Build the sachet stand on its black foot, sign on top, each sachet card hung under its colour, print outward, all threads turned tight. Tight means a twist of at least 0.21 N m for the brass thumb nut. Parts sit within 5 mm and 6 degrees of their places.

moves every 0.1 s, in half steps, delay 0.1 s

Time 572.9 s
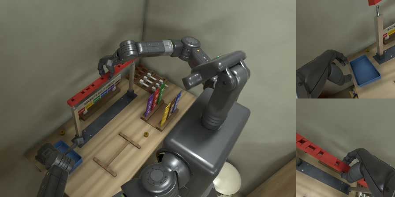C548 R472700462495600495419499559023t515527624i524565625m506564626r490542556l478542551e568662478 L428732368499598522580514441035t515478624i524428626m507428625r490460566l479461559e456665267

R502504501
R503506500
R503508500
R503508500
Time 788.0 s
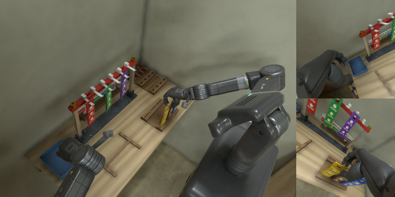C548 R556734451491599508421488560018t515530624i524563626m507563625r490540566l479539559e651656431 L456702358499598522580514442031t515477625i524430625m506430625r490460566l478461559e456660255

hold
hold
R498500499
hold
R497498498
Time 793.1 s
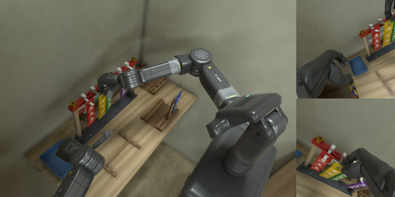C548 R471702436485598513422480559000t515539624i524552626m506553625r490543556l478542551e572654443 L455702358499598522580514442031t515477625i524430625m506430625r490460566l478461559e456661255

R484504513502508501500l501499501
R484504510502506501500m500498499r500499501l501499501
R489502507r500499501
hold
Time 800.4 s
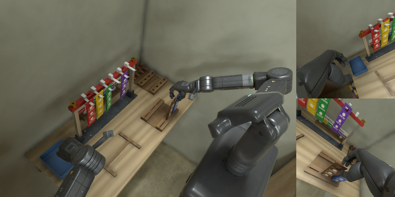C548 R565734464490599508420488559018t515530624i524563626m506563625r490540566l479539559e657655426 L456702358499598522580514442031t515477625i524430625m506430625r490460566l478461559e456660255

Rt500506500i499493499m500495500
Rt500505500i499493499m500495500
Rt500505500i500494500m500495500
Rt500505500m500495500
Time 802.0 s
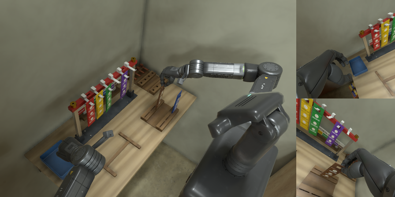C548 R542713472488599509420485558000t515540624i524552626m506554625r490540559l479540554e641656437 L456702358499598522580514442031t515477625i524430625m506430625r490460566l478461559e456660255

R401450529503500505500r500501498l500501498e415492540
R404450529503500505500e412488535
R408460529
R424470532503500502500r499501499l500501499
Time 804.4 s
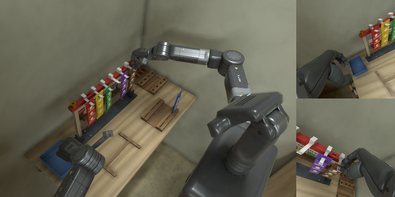C548 R506703488484598512429480567000t515539624i524552625m506554625r490543557l478542551e608655448 L456702358499598522580514442031t515477625i524430625m506430625r490460566l478461559e456660255

Rr500500501l500499501
R501496498
R501496498500502500500
R501496498
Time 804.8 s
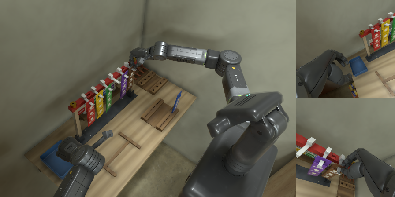C548 R505703489484598512429480568000t515539624i524552626m506554625r490542558l478541552e607656448 L456702358499598522580514442031t515477625i524430625m506430625r490460566l478461559e456660255

hold
hold
Rt501503499i500498499m500499499
Rt500501500i500499500m500499500
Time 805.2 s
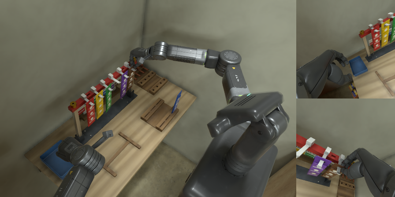C548 R505703489485598512430480569000t515539624i524552626m506554625r490542558l478541553e607656448 L456702358499598522580514442031t515477625i524430625m506430625r490460566l478461559e456660255

Rt500499500i500501500m500501500
Rt500498500i500502500m500502500
Rt500498500i500503500m500503500
Rt500497500i500503500m500503500
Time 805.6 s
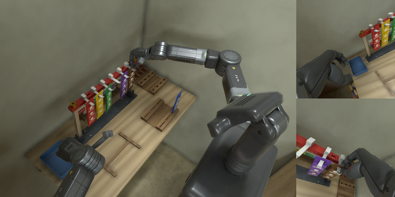C548 R505703489485598512430480569002t515537624i524553626m506556625r490542558l478541553e607656448 L456702358499598522580514442031t515477625i524430625m506430625r490460566l478461559e456660255

Rt500496500i500507500m500504500r500499502l500499502
Rt500497500r500499504l501498503
Rr500500504l501498503
Rr500500504l501498503
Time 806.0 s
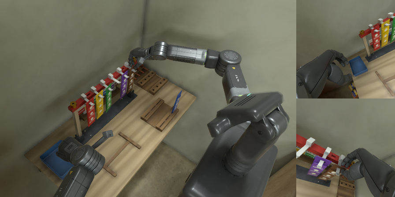C548 R505703489485598512430480569011t515533624i524560626m506560625r490541560l478539555e607656448 L456702358499598522580514442031t515477625i524430625m506430625r490460566l478461559e456660255

R502484497r500500502l500500502
R502460497r500500502l500500502
R522454495500498500500r500500502
R557476489500496497500l501500502e557486496
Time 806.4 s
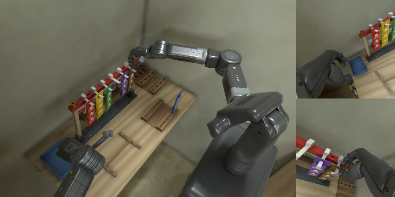C548 R505699489484598512430480568012t515533624i524561626m506560625r490542564l478538558e608654448 L456702358499598522580514442031t515477625i524430625m506430625r490460566l478461559e456660255

R591508485500496497500
R608530483498494496500r500499501
R613542482498494496500l500501501
R610542483498494496500
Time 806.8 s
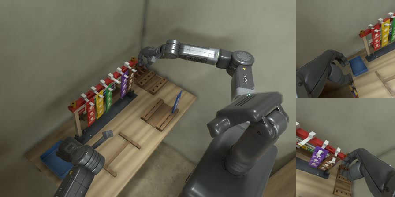C548 R523701486486598511427482566012t515533624i524561626m506560625r490541565l479538559e627655444 L456702358499598522580514442031t515477625i524430625m506430625r490460566l478461559e456660255

R609544481498494496500
R609544481498494496500
R609542481498494496500
R609542481497494498500
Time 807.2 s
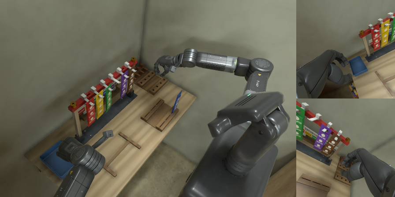C548 R546711482488599510424484563012t515533624i524561626m506560625r490541566l479539560e646656435 L456702358499598522580514442031t515477625i524430625m506430625r490460566l478461559e456660255

R609544481495494496500
R609544481498494496500e572496445
R592546483498496496500e556500452
R563552488e531498471
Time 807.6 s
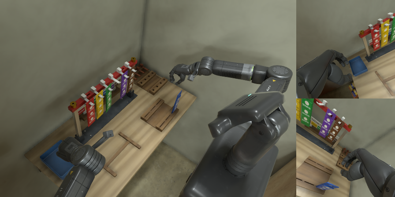C548 R568720478490599508421487560012t515533624i524561626m506560625r490541566l479539560e660655423 L456702358499598522580514442031t515477625i524430625m506430625r490460566l478461559e456660255

R533546493500498497500
R512526497
hold
hold
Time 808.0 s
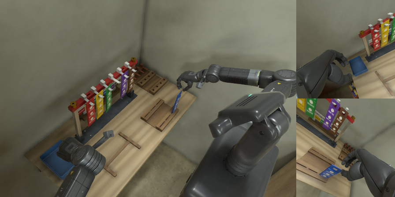C548 R575728477491599507420488559012t515533624i524561626m506560625r490541566l479539560e661654422 L456702358499598522580514442031t515477625i524430625m506430625r490460566l478461559e456660255

hold
hold
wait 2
R496496499
hold
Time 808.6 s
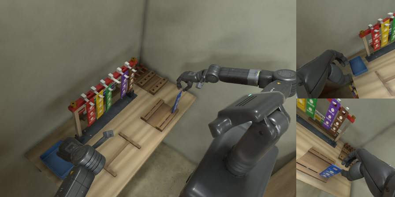C548 R574728477491599507420488559012t515533624i524561626m506560625r490541566l479539560e661654422 L456702358499598522580514442031t515477625i524430625m506430625r490460566l478461559e456660255

hold
hold
Rt500498500i500502500m500503500
Rt500497500i500503500
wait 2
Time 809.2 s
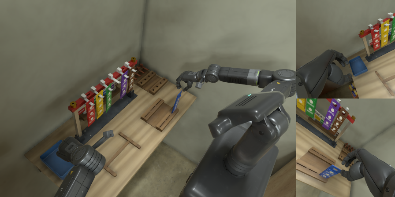C548 R574727477491599507420488559018t515530624i524563626m506563625r490541566l479539560e660654422 L456702358499598522580514442031t515477625i524430625m506430625r490460566l478461559e456660255

R500500497
R501512496499500502500
R501524496
R500530497
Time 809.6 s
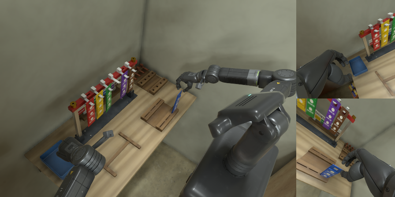C548 R574730477490599507420488559018t514530624i524564626m506563625r490541566l479539560e660654423 L456702358499598522580514442031t515477625i524430625m506430625r490460566l478461559e456660255

R500528497502498501500
R500516497
R500506497500500500500
hold
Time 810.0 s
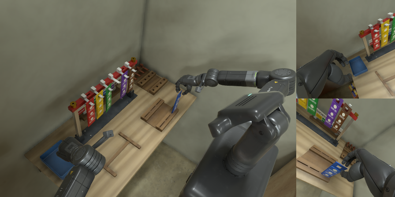C548 R575734477490599507420488559018t514530624i524564626m506563625r490541566l479539560e659654424 L456702358499598522580514442031t515477625i524430625m506430625r490460566l478461559e456660255

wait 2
Rt501506500i500494500m500496500
hold
Ri500493499m500495500
Rt500505500i500493499m500495500
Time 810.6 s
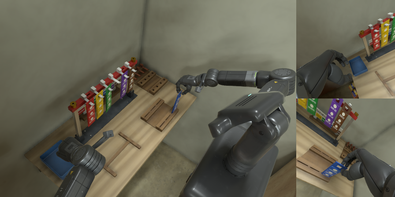C548 R575734477490599507420488559008t515535624i524558626m506559625r490541566l479539560e659654424 L456702358499598522580514442031t515477625i524430625m506430625r490460566l478461559e456660255

Rt500504500i500494500m500495500
Rt500504500i500495500m500495500
Rt500505500i499500500m500495500
Rt500503499i499497499m500499500
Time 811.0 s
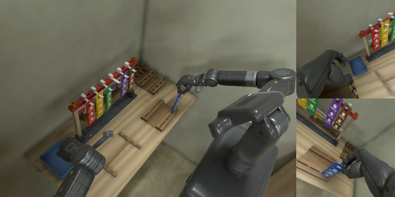C548 R574734477490599507420488559000t515539625i524553626m507554626r490541566l479539560e659654424 L456702358499598522580514442031t515477625i524430625m506430625r490460566l478461559e456660255

Rt500508497i498495498m499498498r500500499l500500498
R498498499t501513495i498492497m499495497r500500497
Rt501514495i498492497m499494497l501500497
Ri498491497m500494497r500500497
R498484499r500500497l501501497
R500462497
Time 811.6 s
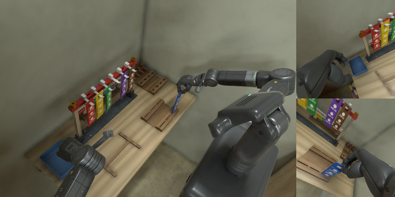C548 R574734477490599507420488559000t515540624i524553626m506553625r490541562l479539557e659654424 L456702358499598522580514442031t515477625i524430625m506430625r490460566l478461559e456660255

R483444492r500500497l500500498
R458438485502500501500t502514495l500500498
R427442476r500501497l500500498
R405454471502500501500
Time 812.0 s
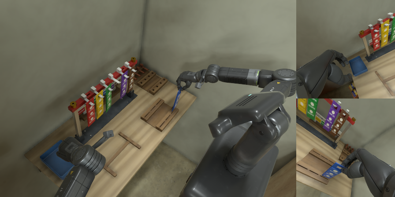C548 R569724475489599508420487559000t515540624i523552626m506553625r490540559l479540554e659654424 L456702358499598522580514442031t515477625i524430625m506430625r490460566l478461559e456660255

R392462469503500502500i499493497r500501498l500501498
R391466467
R390466465502500504500
R393466464r499501499l500501499
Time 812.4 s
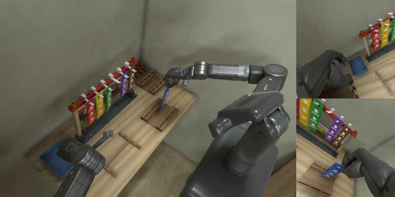C548 R548716469488599509420485559000t515540624i524552625m507554625r490542557l478541552e646656434 L456702358499598522580514442031t515477625i524430625m506430625r490460566l478461559e456660255

R392466463502500504500
R390466465e408496542 Le500502500
R390466465503498502500e401492539
R392464466503500502500e398490532
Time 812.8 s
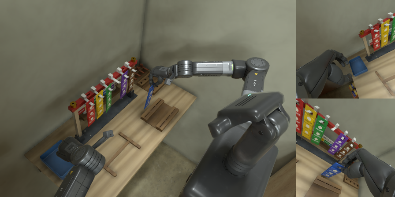C548 R526710463486599509421483559000t515540624i524552625m507554625r490542556l478542551e628655444 L456702358499598522580514442031t515477625i524430625m506430625r490460566l478461559e456660255

R393466464502500504500e399492525
R393464464502500504500
R402470476
R417480496502500501500
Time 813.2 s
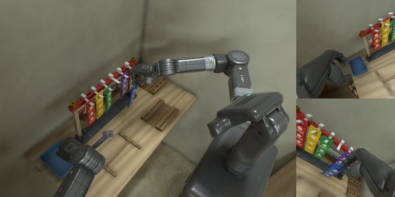C548 R504703457484598511421481558000t515540624i524552625m507554625r490542556l478542551e607654448 L456702358499598522580514442031t515477625i524430625m506430625r490460566l478461559e456661255

R442488505
R475494506
R497496500
R504498498500500503500
